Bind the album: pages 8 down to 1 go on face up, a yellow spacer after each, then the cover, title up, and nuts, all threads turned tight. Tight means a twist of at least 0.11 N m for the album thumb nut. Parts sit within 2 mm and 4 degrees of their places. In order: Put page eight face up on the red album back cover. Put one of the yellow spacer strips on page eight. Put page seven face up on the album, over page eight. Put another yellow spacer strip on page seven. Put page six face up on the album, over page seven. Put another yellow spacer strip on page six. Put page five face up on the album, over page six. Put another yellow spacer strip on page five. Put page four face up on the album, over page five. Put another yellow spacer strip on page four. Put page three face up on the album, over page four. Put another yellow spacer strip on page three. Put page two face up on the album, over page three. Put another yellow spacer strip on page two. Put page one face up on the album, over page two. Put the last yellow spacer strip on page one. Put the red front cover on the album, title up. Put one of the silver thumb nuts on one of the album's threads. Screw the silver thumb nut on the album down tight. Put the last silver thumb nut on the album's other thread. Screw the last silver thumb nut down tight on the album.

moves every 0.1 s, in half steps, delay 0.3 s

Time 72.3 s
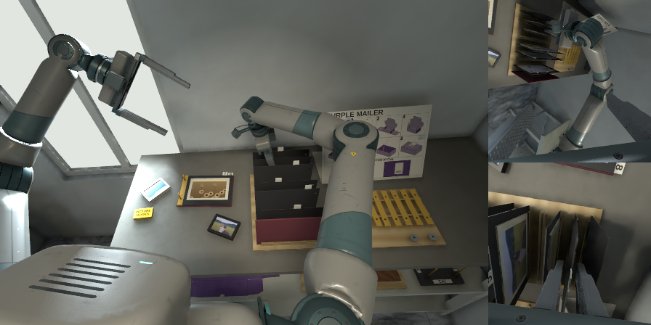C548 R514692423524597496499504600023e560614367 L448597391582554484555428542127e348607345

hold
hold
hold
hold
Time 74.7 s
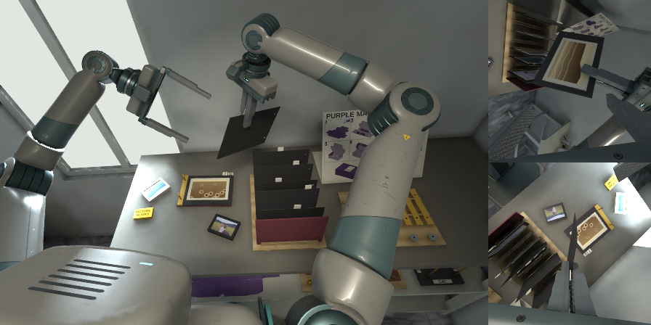C548 R488619400472596503428477566004e574583354 L460609395583553483555427541127e355614349

R464436423504436538500
R473454442504452529500
R482472465
R490484481501486509500
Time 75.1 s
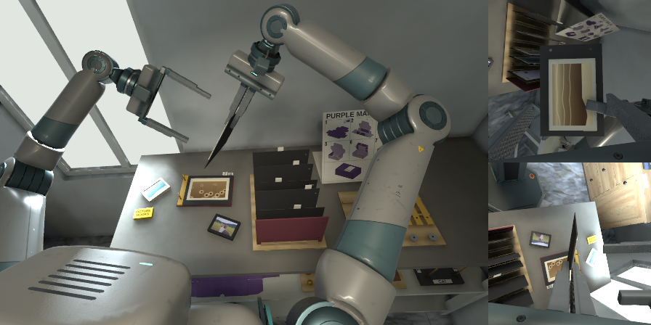C548 R480606385449585488416453527004e578589354 L460608395583553483555427541127e355614349

hold
hold
hold
hold
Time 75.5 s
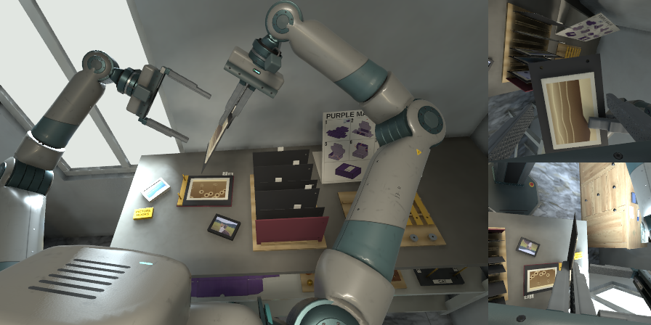C548 R478603381445581483417447517004e578591354 L460608395583553483555427541127e355614349

hold
R497500497 L497498497
L495498496
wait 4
L517512496503500499500
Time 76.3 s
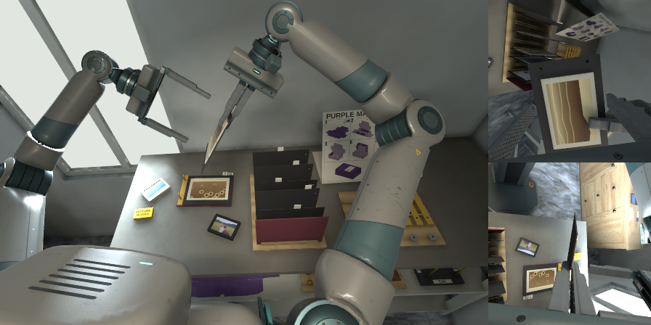C548 R478603381445581482417447517004e578591354 L459608395583553483555427541127e355614349

L537524493
L558538490
L565540487
L558536489
L543526489
